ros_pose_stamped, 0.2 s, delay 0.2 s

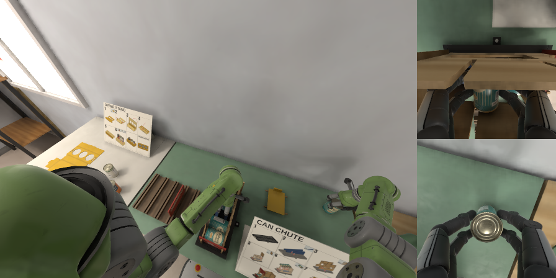R 615 -467 74, 13 4 -99, 25 -97 0, 35, tips 19 -25 146, 18 26 146, -18 27 146, -18 -27 146. L 389 55 125, 2 0 -100, -100 2 -2, 46, tips 19 30 146, 18 -32 146, -18 -31 146, -18 31 146. Base. Camera 109 28 863, 64 26 -73, 37 -93 0
right_pose: {position: {x: 0.6151, y: -0.4673, z: 0.0739}, orientation: {x: -0.989, y: -0.128, z: -0.069, w: 0.009}}
right_gripper: {position: 0.0352}
right_thumb: {thumb_x: 0.0189, thumb_y: -0.0250, thumb_z: 0.1463}
right_index: {index_x: 0.0184, index_y: 0.0262, index_z: 0.1461}
right_middle: {middle_x: -0.0184, middle_y: 0.0271, middle_z: 0.1462}
right_ring: {ring_x: -0.0184, ring_y: -0.0265, ring_z: 0.1463}
left_pose: {position: {x: 0.3889, y: 0.0548, z: 0.1251}, orientation: {x: -0.698, y: 0.716, z: -0.006, w: 0.005}}
left_gripper: {position: 0.0465}
left_thumb: {thumb_x: 0.0187, thumb_y: 0.0303, thumb_z: 0.1461}
left_index: {index_x: 0.0184, index_y: -0.0322, index_z: 0.1463}
left_middle: {middle_x: -0.0184, middle_y: -0.0314, middle_z: 0.1463}
left_ring: {ring_x: -0.0184, ring_y: 0.0311, ring_z: 0.1464}
base: {forward: 0.0000, left: 0.0000, turn_left: 0.000}

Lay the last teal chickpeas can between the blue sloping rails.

right_pose: {position: {x: 0.6151, y: -0.4674, z: 0.0743}, orientation: {x: -0.989, y: -0.128, z: -0.070, w: 0.009}}
right_gripper: {position: 0.0205}
right_thumb: {thumb_x: 0.0184, thumb_y: -0.0105, thumb_z: 0.1418}
right_index: {index_x: 0.0184, index_y: 0.0046, index_z: 0.1391}
right_middle: {middle_x: -0.0184, middle_y: 0.0051, middle_z: 0.1392}
right_ring: {ring_x: -0.0184, ring_y: -0.0050, ring_z: 0.1392}
left_pose: {position: {x: 0.3881, y: 0.0543, z: 0.0915}, orientation: {x: -0.698, y: 0.716, z: -0.002, w: 0.000}}
left_gripper: {position: 0.0315}
left_thumb: {thumb_x: 0.0187, thumb_y: 0.0130, thumb_z: 0.1413}
left_index: {index_x: 0.0184, index_y: -0.0047, index_z: 0.1383}
left_middle: {middle_x: -0.0184, middle_y: -0.0050, middle_z: 0.1384}
left_ring: {ring_x: -0.0184, ring_y: 0.0047, ring_z: 0.1384}
base: {forward: 0.0001, left: 0.0000, turn_left: 0.000}
